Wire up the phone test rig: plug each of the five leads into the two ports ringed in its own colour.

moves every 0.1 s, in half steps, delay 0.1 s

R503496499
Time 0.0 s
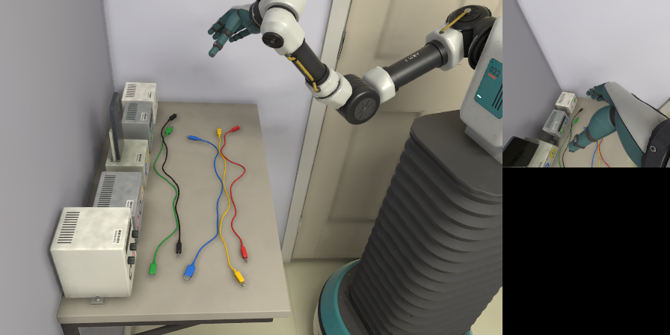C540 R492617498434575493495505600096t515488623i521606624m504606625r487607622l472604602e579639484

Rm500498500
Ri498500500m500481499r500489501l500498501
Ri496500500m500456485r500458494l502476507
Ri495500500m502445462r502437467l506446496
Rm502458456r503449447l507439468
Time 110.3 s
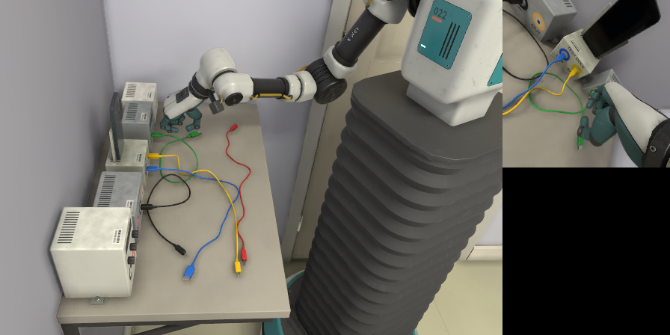C540 R474680494506597525405513473008t517530607i518564608m507543575r490541566l478539560e566646520

R501496498493408476500
R500498500493408476500
R500496500493410476500
R500496500493420478500
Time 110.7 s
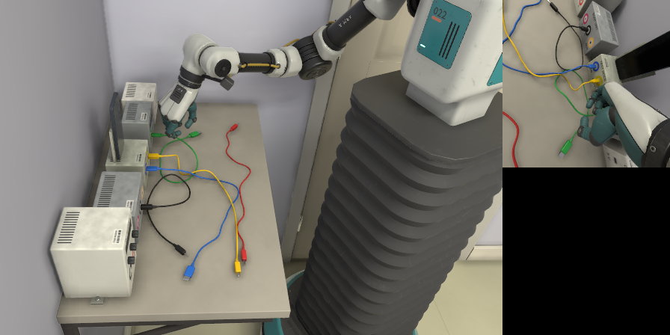C540 R474680494506597525452524415008t517530607i518564608m507543575r490541566l478539560e553635532

R500496500493432483500
R504496509493446487500
R511498522490458490500
R514502537489464492500
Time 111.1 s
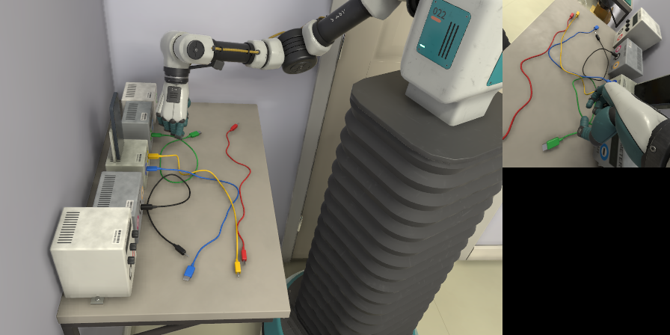C540 R474680494506597523494523403008t517530607i518564608m507543575r490541566l478539560e546632528

R515506544489466492500
R515510544489466494500
R516512543489466494500
R515514544489464494500
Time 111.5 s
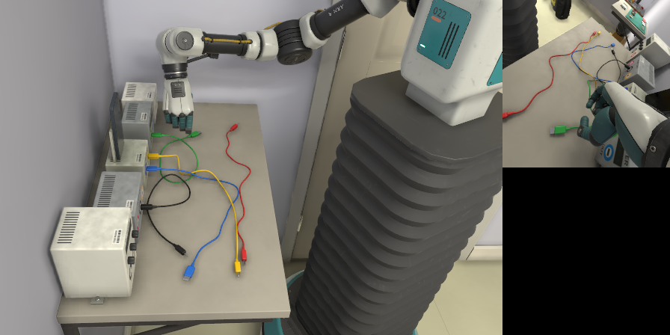C540 R477682503506598516521515403008t517530607i518564608m507543575r490541566l478539560e543628532

R514518542489464494500
R512524536491464495500
R511530526491466495500
R508528515490472497500
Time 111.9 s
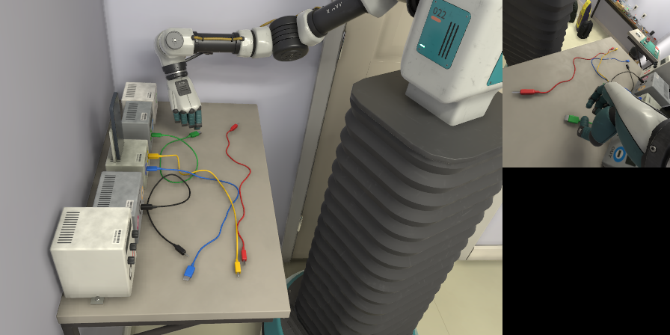C540 R480686511507599510545506411008t517530607i518564608m507543575r490541566l478539560e540626531

R504522505491478500500
R503512499496486500500
hold
hold
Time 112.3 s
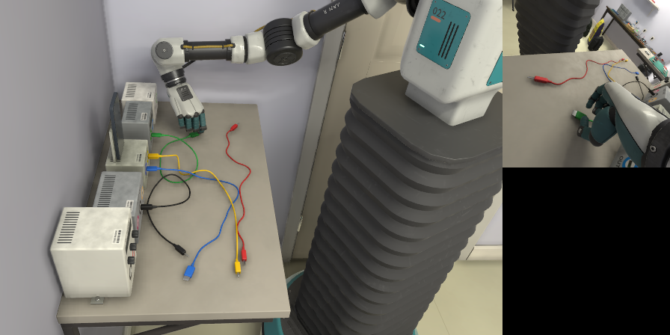C540 R480692513507600505560500420008t517530607i518564608m507543575r490541566l478539560e536626524

hold
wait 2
R504494497
hold
hold
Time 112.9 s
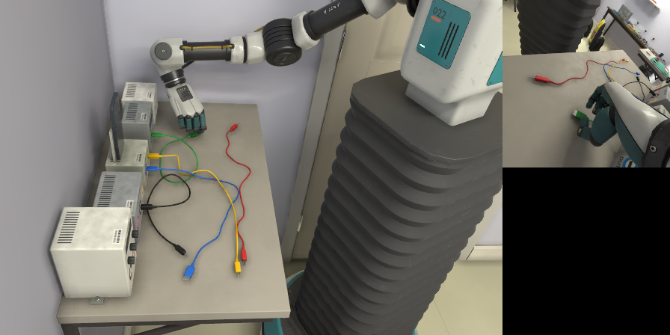C540 R480692513507600506560500420008t517530607i518564608m507543575r490541566l478539560e536626524

R504496500
hold
R503500499t500498500i500502500
R503514499
R503530499
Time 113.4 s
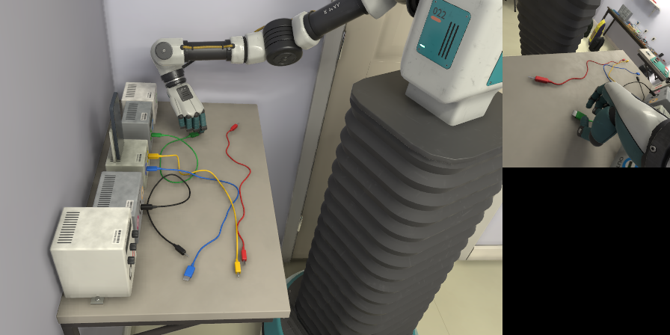C540 R480692513507600506560500420009t517530607i518564608m507543575r490541566l478539560e536626524

R504530497
R504518497
R504506497
hold
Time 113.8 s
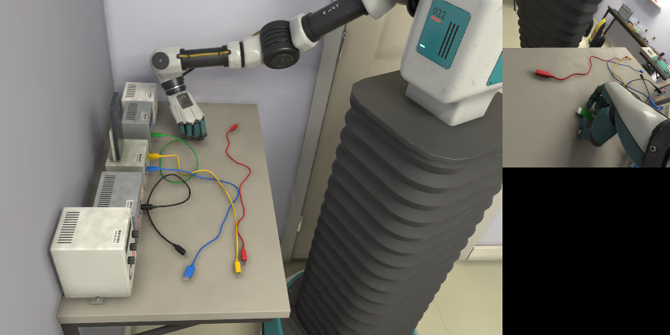C540 R480698513507600505560500420011t517528607i518566608m507543575r490541566l478539560e534626520

hold
Rt500505500i500495500
hold
Ri500495500
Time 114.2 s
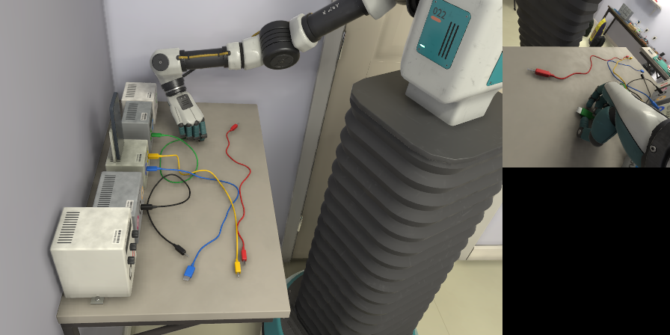C540 R480698513507600506560500420010t517529607i518565608m507543575r490541566l478539560e534626520

Rt500501500i501494500
Rt500499499i500498499m500500499
Rt501502497i501496497m500500497r500500498l501500498
R506496501t501505496i501495496r500500497
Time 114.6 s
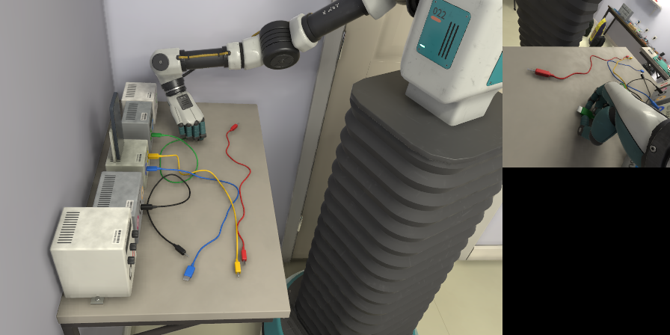C540 R480698513507600506560500420006t517531607i518560609m507543574r490541566l478539560e534626520

R514496503500502500500t501505497i501496497m500500497l501500497
R527496505501504498500t500506498i501493497m500500497r500500497
R538494509502506496500t500505498m500500497r500500497l501500497
R546494511503508495500m500500497
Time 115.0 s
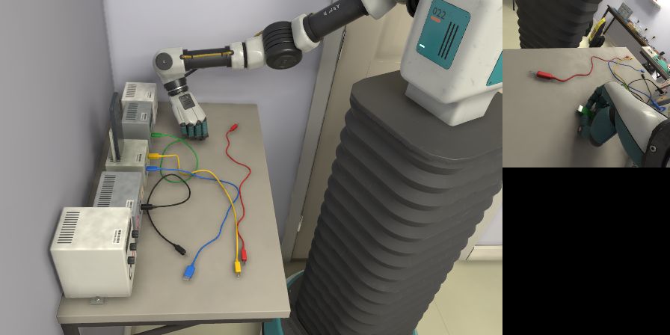C540 R484698514508600506558500419005t518532606i518561608m507544570r490541562l479539556e539628526

R544494510503508495500m500500497r500500497l500500498
R536496506502506496500t500504498i501495498
R521496502t500501499i500498499m500500501r500501500
Rt500499500i500501500m500500502r500500502l500500501
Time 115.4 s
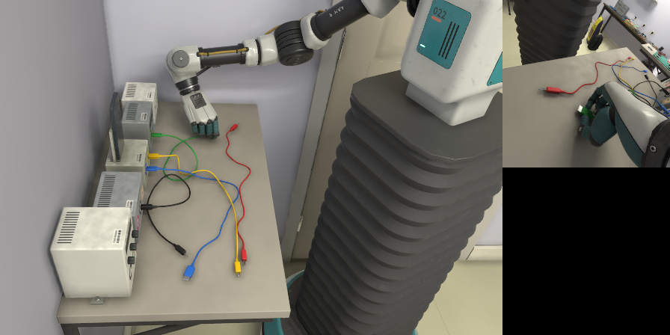C540 R492698516511599508554500416005t518533606i518560608m507544567r490540559l479539554e546629534

Rt500496501i500503500
Rt500495502i500504500
Rt500496500
Rt500499499i500503499m500500502r500500502l501500502
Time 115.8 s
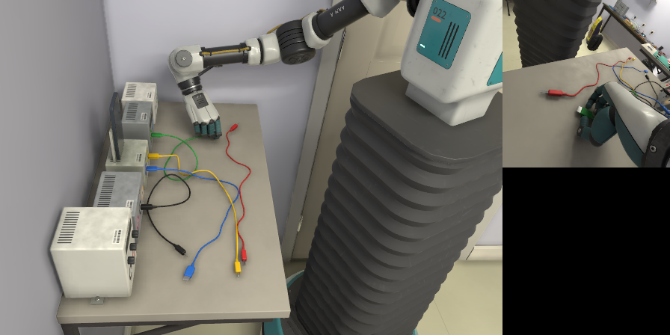C540 R492698516511599507554500416009t518529607i518563608m507544569r491540561l479539555e546629534

Rm500500504l500500503
R501496498i499501500r499500503
R492496493501500498500m500500503l500500502
R484498487502500496500r500500502l500500502
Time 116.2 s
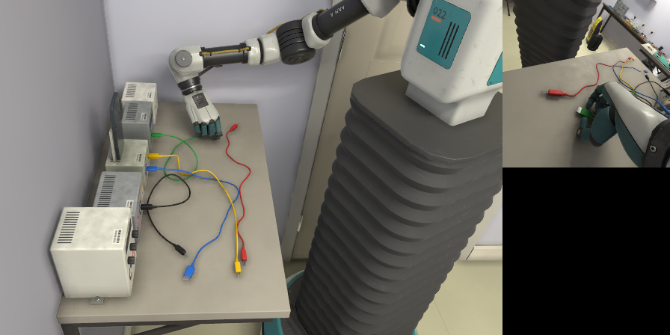C540 R492698516511599507554500416012t518528606i518566607m507544572r490540563l479539558e546629534

R479498484503500495500r500500502
R483498484505500496500
R491500491t500503500i501497499r500500501l501500500
R500504496t499501501i500499500
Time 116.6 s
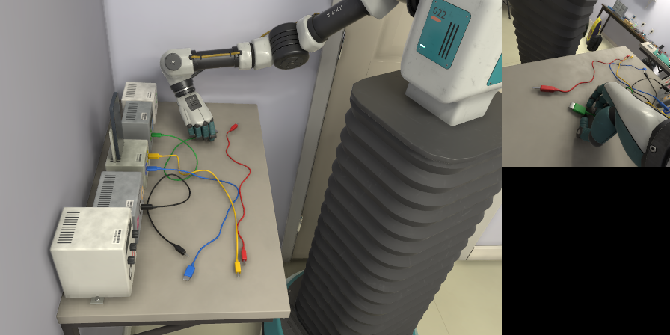C540 R488698514515598509554500416012t518528606i517566608m507543574r490540566l478539560e540629525

Rt500502500i501497499
Rt500504499i501496499m500500497r500500497l500500498
Rt500506498i501494498
Rm500500497r500500497l501500497
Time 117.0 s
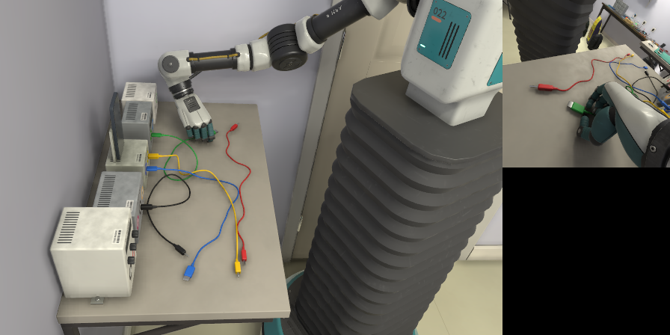C540 R487699514514598510554500416008t518531606i518563607m507544573r490540565l479539559e539629524

Rt500497501i499503501m499500503r500500502l500500502
Rt500494502m500500502r500500502l500500502
Rt499493503i499504502m500500502
Rt499502501i500497501m500500501r500500501
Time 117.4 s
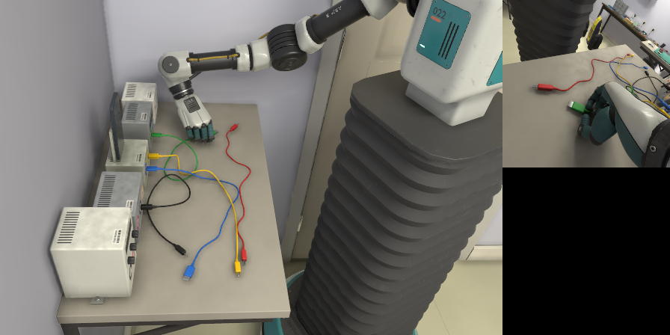C540 R487699513514598510554500416005t518532605i518562607m506543573r490540565l479539559e540629524

hold
Ri501495500
R503500499t500503500i500495500
Rt500503501
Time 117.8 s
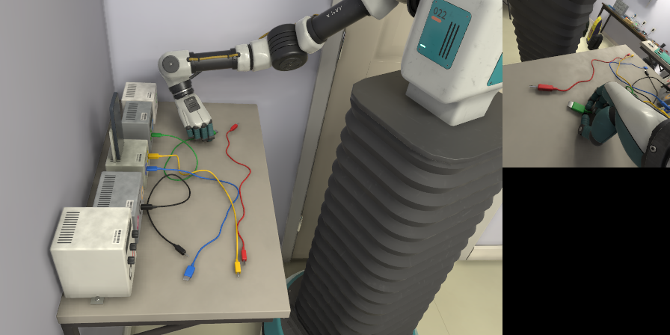C540 R487699514514598510554500416003t517533606i518559607m506543574r490540566l479539559e540629524

Ri500496501
Rt500502501i500496501
Rt500502500i500495500
Rt500503500i500498500
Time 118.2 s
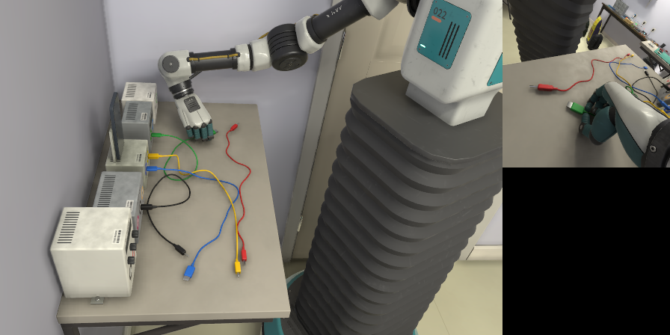C540 R487699513514598510554500416000t517536606i519555608m506543574r490540566l479539559e539629524

Rt500501499i500498499
Rt501504498i501495497m500500498r500500498l500500498
Rt501507496i502492495m500500497r500500497l501500497
Rm500500497
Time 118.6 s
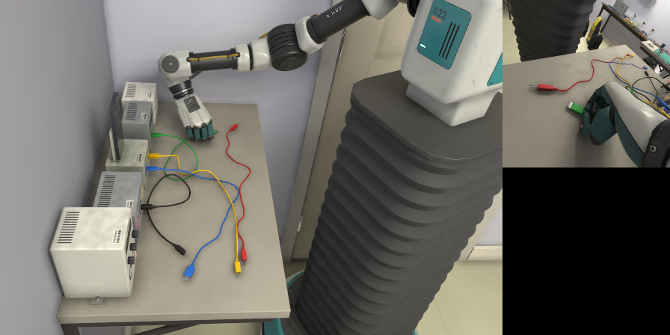C540 R487699513514598510554500416000t518537606i519553607m506543573r490540565l478539558e539629524

Rt501505498i501494498m500500497r500500497l501501497
Rm500500497r500500497
Ri500494497m500500497l500500498
Rt500507497i500493496m500500497r500500497l500500498
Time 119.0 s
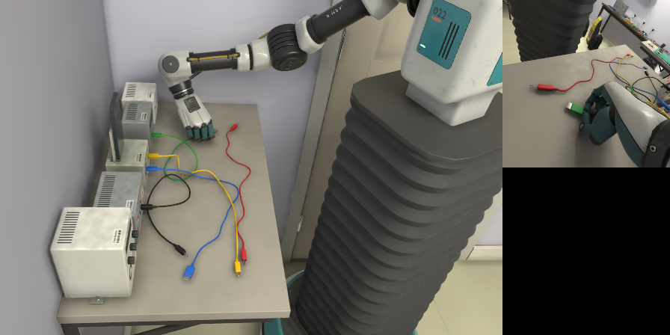C540 R487699513514598510554500416000t518537606i520552608m506543569r490540561l479540555e539629524

hold
R503498499m500500497r500501497l500501498
R503496499
R503494499
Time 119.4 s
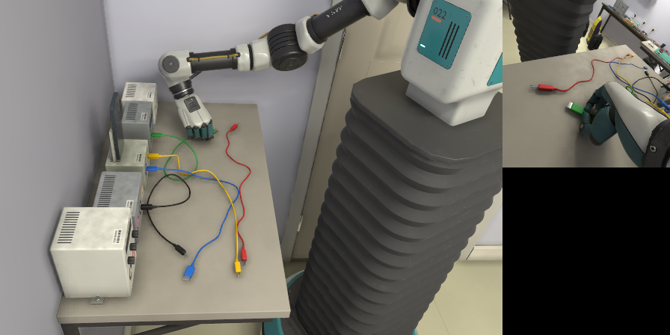C540 R487699514514598510554500416000t517537606i519552607m506543565r490541558l479540553e540629524

R503490499t501506497i501494497m500501498r499501499l500501499
R503488499t501504498i501496498
R503484499m500501499r499502499
R503478499t501503499m500500501r500501500
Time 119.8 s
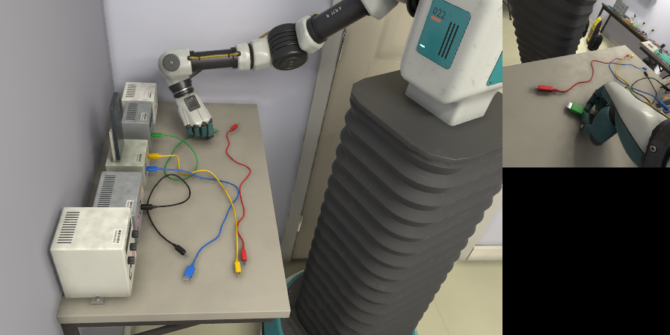C540 R487697513514598510554500416000t517537606i519552608m506544563r490542557l478541551e540629526

R503470499r500501501l500500501
R503466499m500500502r500500501
R503472499
R503484499
